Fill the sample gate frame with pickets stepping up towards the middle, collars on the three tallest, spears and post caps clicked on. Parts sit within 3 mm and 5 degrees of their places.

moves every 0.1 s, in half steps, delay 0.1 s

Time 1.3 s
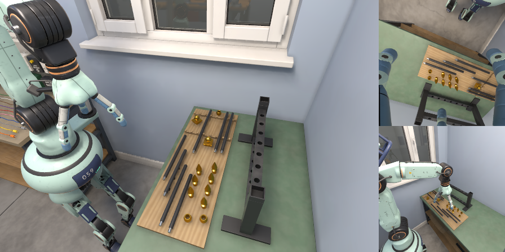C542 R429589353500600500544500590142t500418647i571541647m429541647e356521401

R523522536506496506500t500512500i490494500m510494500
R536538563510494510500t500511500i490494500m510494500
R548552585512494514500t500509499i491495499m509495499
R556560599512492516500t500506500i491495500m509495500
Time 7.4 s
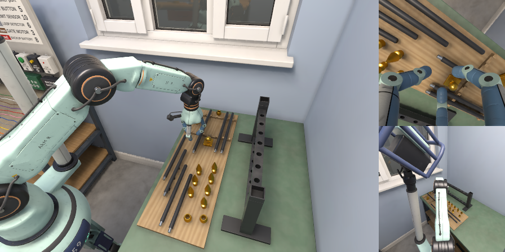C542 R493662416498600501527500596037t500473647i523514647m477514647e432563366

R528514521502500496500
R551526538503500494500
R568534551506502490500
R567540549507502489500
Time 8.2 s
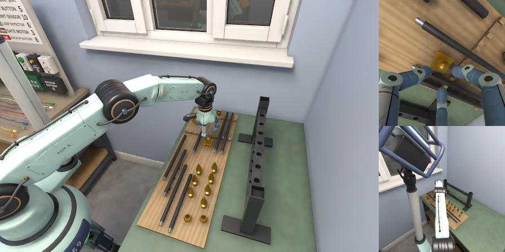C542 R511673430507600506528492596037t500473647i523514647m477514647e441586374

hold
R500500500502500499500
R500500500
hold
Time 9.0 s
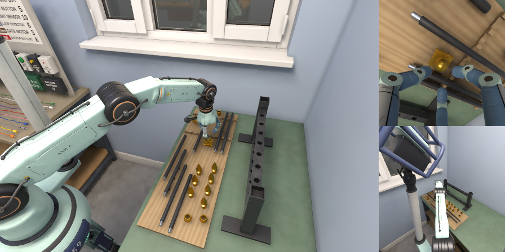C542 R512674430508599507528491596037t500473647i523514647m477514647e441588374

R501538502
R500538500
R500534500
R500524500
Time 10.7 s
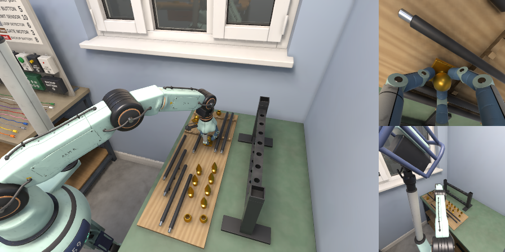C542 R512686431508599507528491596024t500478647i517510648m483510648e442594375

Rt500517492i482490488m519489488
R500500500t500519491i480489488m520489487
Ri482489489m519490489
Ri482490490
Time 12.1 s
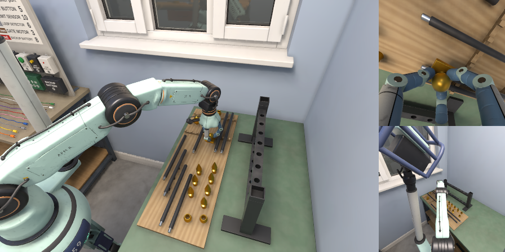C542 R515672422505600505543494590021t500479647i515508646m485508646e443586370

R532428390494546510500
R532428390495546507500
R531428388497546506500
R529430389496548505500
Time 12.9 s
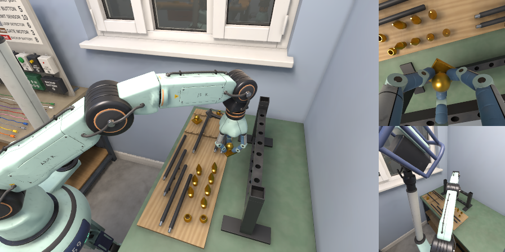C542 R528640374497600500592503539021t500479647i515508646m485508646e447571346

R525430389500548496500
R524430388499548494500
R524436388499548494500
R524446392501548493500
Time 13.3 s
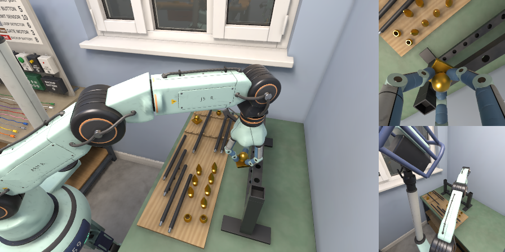C542 R534625349500600500600500504021t500479647i515508646m485508646e448567334

R519470408501542493500
R514494432499534498500
R509508463498522501500
R505516485
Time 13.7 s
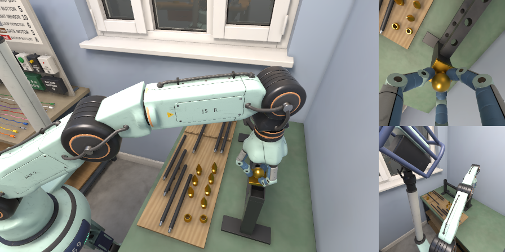C542 R538617329504600500596496472021t500479647i515508646m485508646e449569325

R501510497500502500500t500520490i485487491m517489491
hold
hold
hold
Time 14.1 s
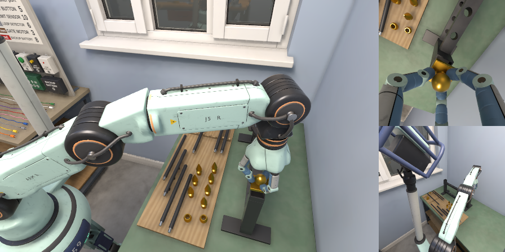C542 R538619327504600500595497468021t500479647i515508646m485508646e450570324

R500500500
R500504500
R502508499499500503500
R502510499499498503500
R500512500498498501500
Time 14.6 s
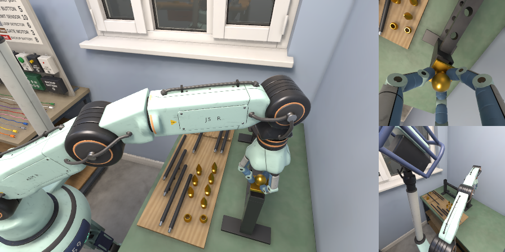C542 R538620327503600500595497468021t500479647i515508646m485508646e451571324

R497510499
R499510498499500503500
R502510499
R502512499498498501500
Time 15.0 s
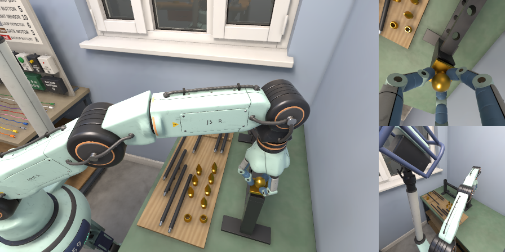C542 R538623326502600499595498469021t500479647i515508646m485508646e451572324

R500510500498498501500
R500510500
R501510502501500502500
R500510500i486487491m516489490
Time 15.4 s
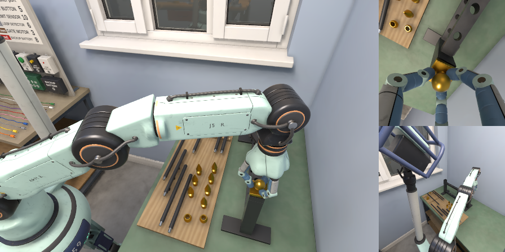C542 R539625326501600498595499470021t500479647i515508646m485508646e452573324

R502512499
R500510500
R500510500499500503500
R500514500
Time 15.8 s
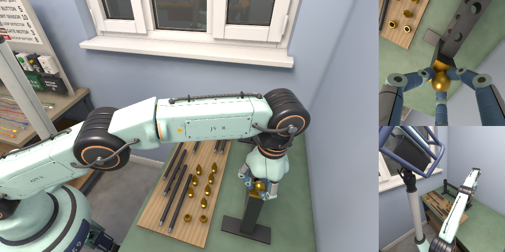C542 R539627326500600499595499470021t500479647i515508646m485508646e452574324

hold
hold
R500506500t500515493i489490494m511491494
R500502500t500505498i496496498m504497498
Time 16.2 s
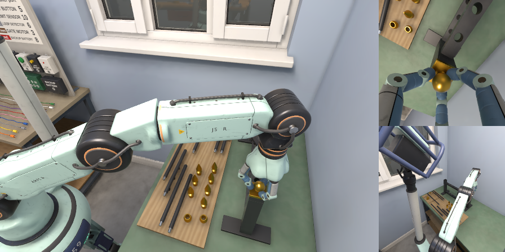C542 R539628327499600499595500470021t500479647i515508646m485508646e453576324

R500500500t500499500i501500500m499500500
Rt500497500i503502500m497501500
Rt500494500i504503500m496502500
Ri507504500m493504500
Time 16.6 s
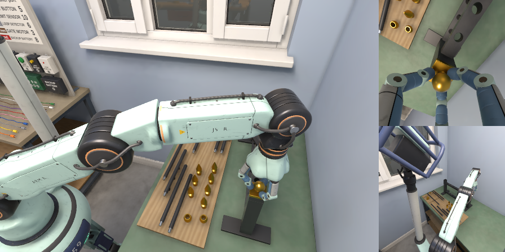C542 R539628326499600498595500470024t500479647i517509646m483509646e453576324

Ri508505501m493504501
Ri507505501m496503501
Ri506504502
Ri504503501m499501500
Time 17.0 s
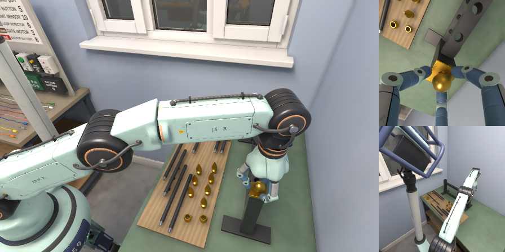C542 R539627326499600498595500470037t500473647i523513646m477513646e453576324

R502500499
R502492499501500497500i503502501
R500478500
R493458499500492496500i499499500
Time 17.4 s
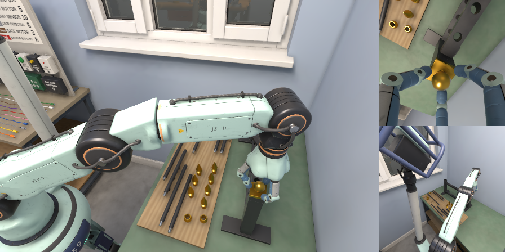C542 R539626326500600499595499470040t500473647i526515647m476513646e453575324

R487452501501482495500i497498500
R469458502502462496500
R453474499503444501500
R442496499502432503500
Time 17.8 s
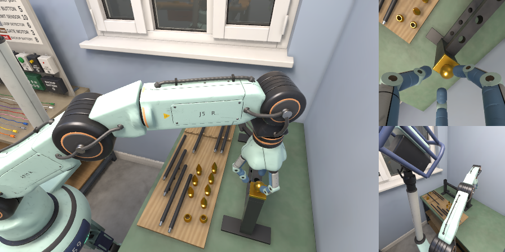C542 R534617327503600500599497490039t500473647i524514647m476514646e447565324

R438520501500426504500
R437536503500426504500
R438546505500424504500
R441550506500424504500
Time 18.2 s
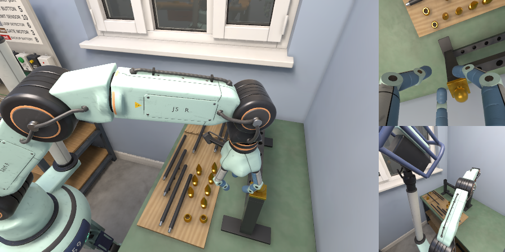C542 R521622327500600501590500544038t500473647i524514647m476514646e436550323

R442554508500424504500
R443556509502426503500
R443556509501426502500
R441556506501424502500
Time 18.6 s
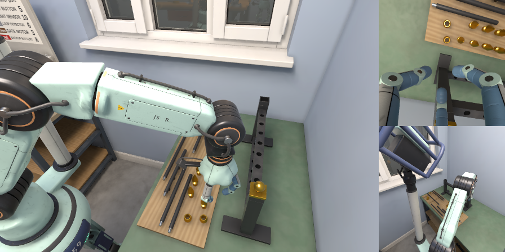C542 R508635329497600501552501586038t500473647i524514647m476514646e428544323

R441556506501424502500
R443556505501424502500
R443558505503424501500
R442558503503426501500
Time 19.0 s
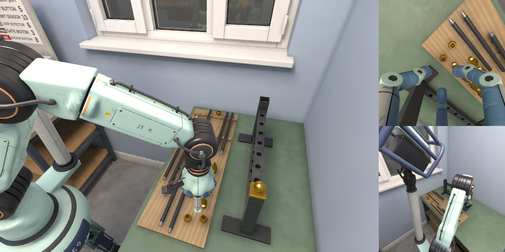C542 R495647330496600499495500600038t500473647i524514647m476514646e424540323

R442556503502426499500
R443558505502424499500
R444556507502424499500
R446558506503424498500
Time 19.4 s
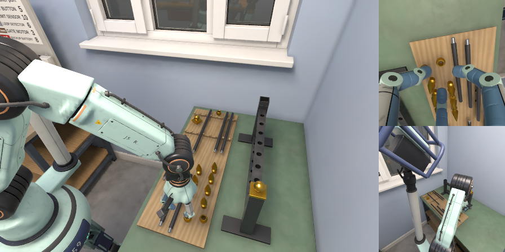C542 R483660331497600499442499581038t500473647i524514647m476514646e421538324

R449558504503428498500
R458558503502436496500
R471554502502448496500
R482540501501468497500
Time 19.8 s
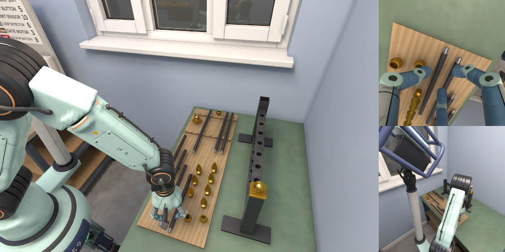C542 R473673332500600500409500542038t500473647i524514647m476514646e422539324

R493524499499486498500
R497512499
hold
R500500500500500500500
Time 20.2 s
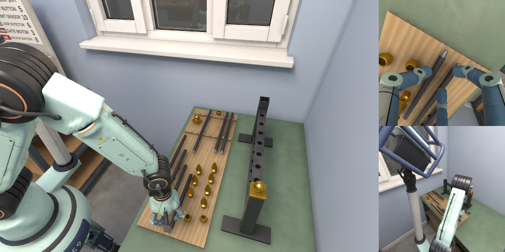C542 R471678332500600500405501532038t500473647i524514647m476514646e425541325

hold
R500502500t500504500i496498500m504498500
R502510499t500505498i494496498m505497498
R502522499t500504500i497498500m504498500
R503534501t500506498i493496497m506496498
R501542502t500500501i500500501m500500501
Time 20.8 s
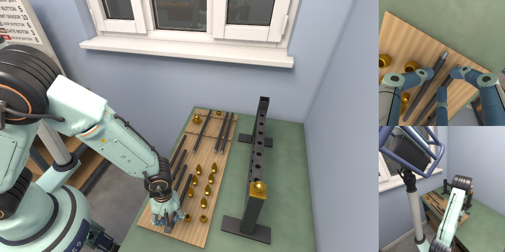C542 R471680332500600500405500532029t500477646i519511646m480511646e427542325

R500542500
R500538500
R500530500
R500518500
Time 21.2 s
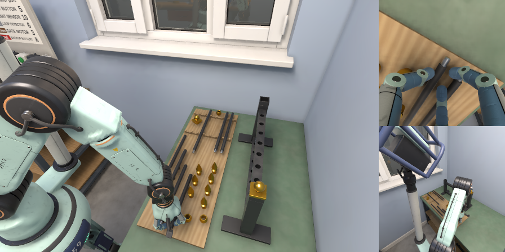C542 R471689332500600500405500532028t500478647i519511647m481511646e433548325

R500508500
hold
hold
Rt500505500i495497500m504498500
hold
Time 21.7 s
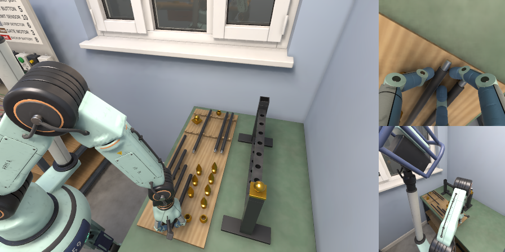C542 R471692332500600500405500532029t500478647i519511647m480511646e435550326

Rt500505500m504498500
Rt500500499i499500499m504497500
Rt500500499m504497500
Rm505497500
Rm505497500
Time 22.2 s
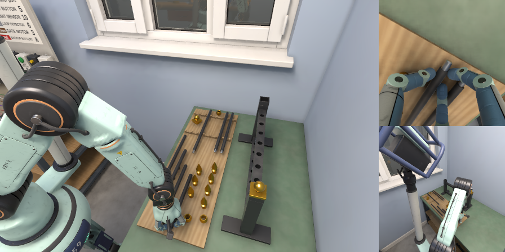C542 R471692332500600500405500532021t500479647i516510646m485509647e435550326

Rm505496499
Ri501500500m506496499
Rm506496499
Rm506496499
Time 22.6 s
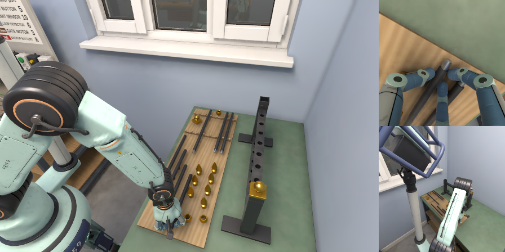C542 R471691332500600500405500532020t500479647i516510646m489508648e435550326

Rt500501500m506495499
Rm506495499
Rt500506498i495497498m507494496
Rt500515494i485491492m516489488
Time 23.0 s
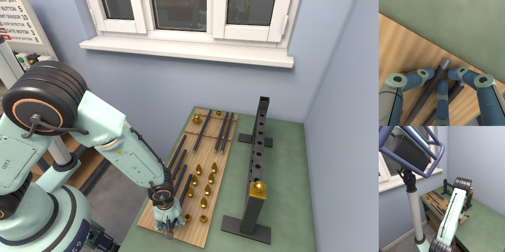C542 R471691332501600500405500532018t500478648i516510646m492506648e435549326

Rt500522489i477486485m524484479
Rt500522488i479488485m523483479
Rt500523488i482489487m521483481
hold
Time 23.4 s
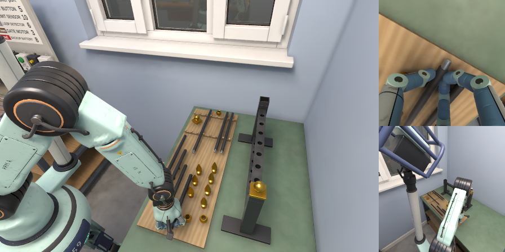C542 R471692332500600500405500532008t500481646i508506643m498506645e435550326

hold
R498496501497500499500
R498488504493498499500
R497474506485498497500
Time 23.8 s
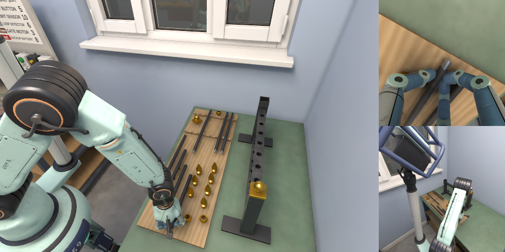C542 R471691332501600498405501532008t500481646i508506643m498506645e435549326

R496460509474498494500
R499446514463494491500
R505436518456490488500
R514426524450486485500
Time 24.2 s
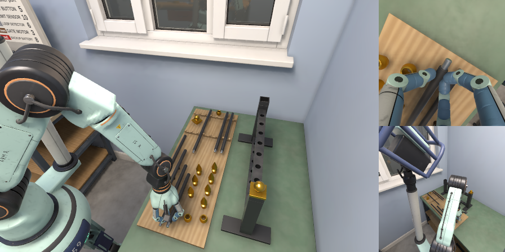C542 R471681334506597477405513527008t500481646i508506643m498506645e429545332

R522422531445484485500
R526420538444480486500
R528424546445474488500
R532428553446470489500
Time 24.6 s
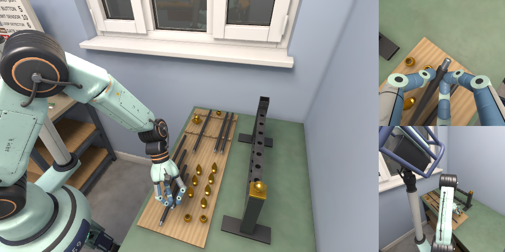C542 R476664340522580444405530505008t500481646i509506643m498506644e422542345

R537436557448468493500
R542444561451466498500
R545448567451462503500
R549454571454460508500
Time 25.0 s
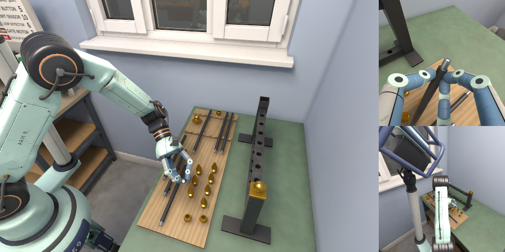C542 R485649352541554427409530470008t500481646i509506643m498506644e421546358

R552460572456460511500
R551454570458462515500
R550442564462466515500
R545420546472476511500
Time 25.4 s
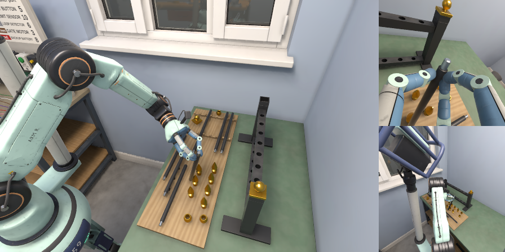C542 R497638368559535427421507440008t500481646i509506643m499506644e422553367

R539400524481488506500
R541386500492498498500
R548384479502508492500
R559390462507512484500
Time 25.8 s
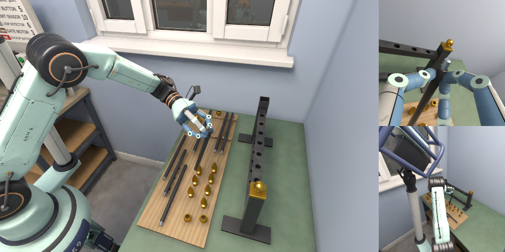C542 R507615371562528427424498435008t500481646i509506643m499506644e419549365

R567396452510514478500
R573404442508514474500
R576410436503512473500
R577416433493508479500
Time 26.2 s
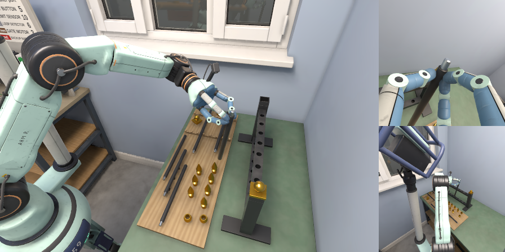C542 R522593360558524422419515444008t500481646i509506643m499506644e421547358

R575424434483502487500
R569448440473500497500
R556478449466500505500
R538510469470498508500
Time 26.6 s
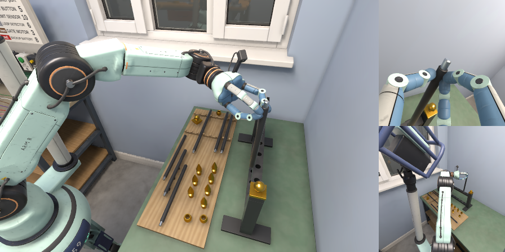C542 R537578346557509418418512444008t500481646i509506643m499506644e428551353

R522532485478498506500
R509532495
R501522497
R497512499500498500500
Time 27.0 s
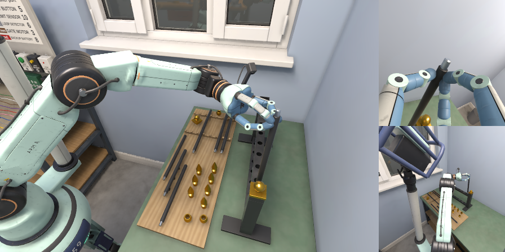C542 R541583343557500418418502443008t500481646i509506643m499506644e433556353

hold
hold
hold
R501500502502500499500
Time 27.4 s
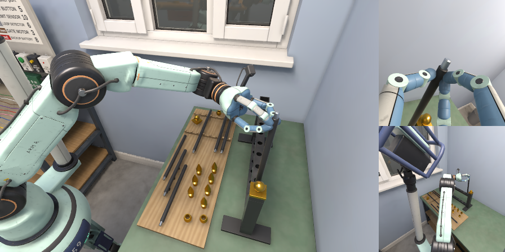C542 R541584343558500418418501442008t500481646i509506643m499506644e433555353

R501498502504500500500
R499498503508500498500
R499498503511500496500
R498498501510500497500
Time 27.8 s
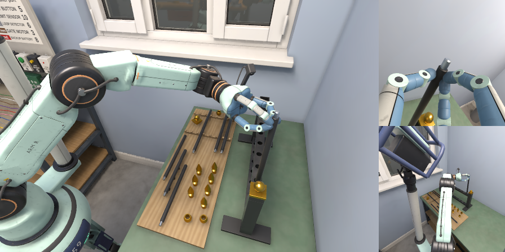C542 R541584343558503418418505442008t500481646i509506643m499506644e433555353

R498498501507500496500
hold
hold
hold
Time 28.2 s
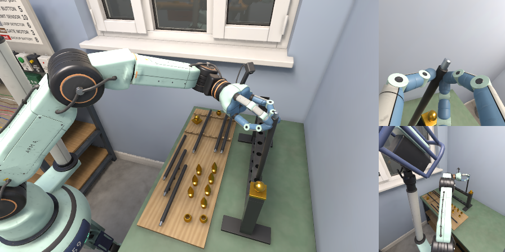C542 R541584343558505419419509443008t500481646i509506643m499506644e433554353

R500502500
R500506500
R500508500
R500508500503500501500
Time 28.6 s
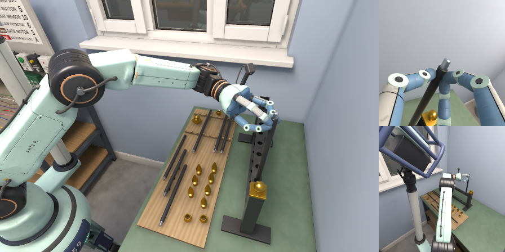C542 R541585343558505419419509443008t500481646i509506643m499506644e433555353

R500510500
R500510500
R500510500
R500510500
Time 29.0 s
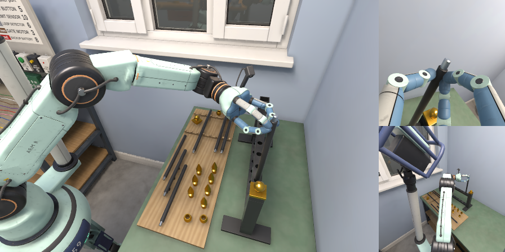C542 R541587343558506419419510443008t500481646i509506643m499506644e433555353

R500510500
R500508500
R500506500
hold
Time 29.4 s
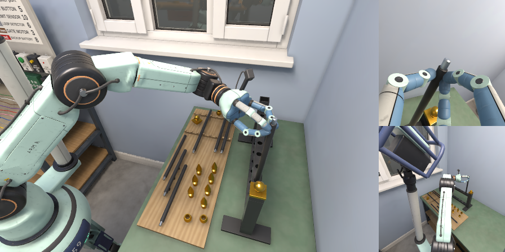C542 R541589343558506419419510443008t500481646i509506643m499506644e433556353

hold
hold
R500514500
R500534500
R500560500
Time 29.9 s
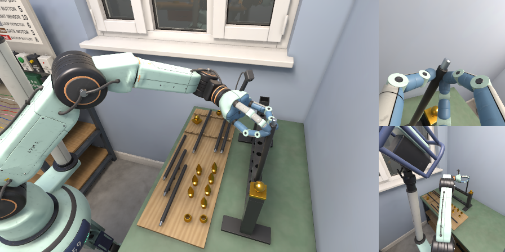C542 R541590343558506419419510443008t500481646i509506643m499506644e434556353

R500578500
R500588500
R500588500
R498586501
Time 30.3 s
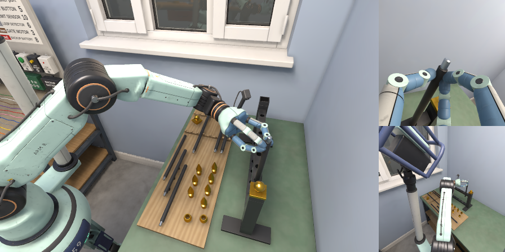C542 R541606343558506419419510443008t500481646i509506643m499506644e438562355

R498584501
R500572500
R500558500
R500538500
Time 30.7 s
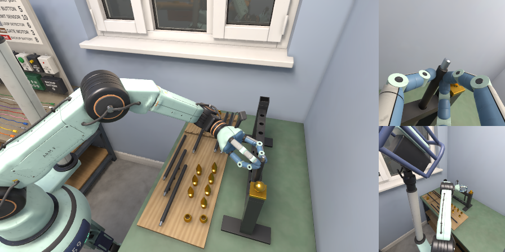C542 R541624343558506419419510443008t500481646i509506643m499506644e443571358

R500524500
hold
R500502500
hold
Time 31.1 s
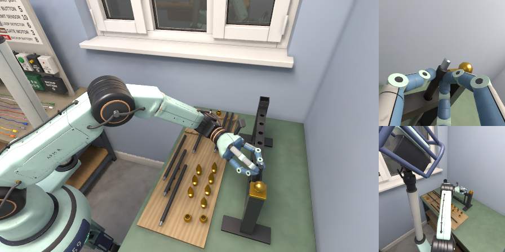C542 R541630343558506419419510443008t500481646i509506643m499506644e444575359

hold
R500502500
R499506498
R499508498
R500510500
R500510500
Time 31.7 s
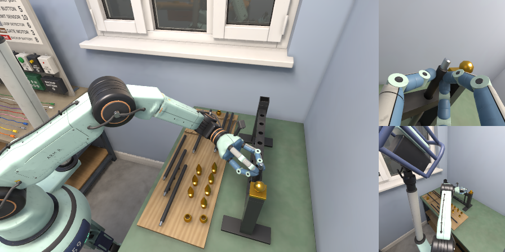C542 R541632343558506419419510443008t500481646i509506643m499506644e444575359

R500510500
R500510500
R500510500
R500508500
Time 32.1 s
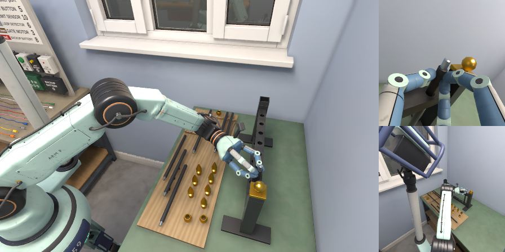C542 R541634343558506419419510443008t500481646i509506643m499506644e445577359

R500508500
R500508500
hold
hold
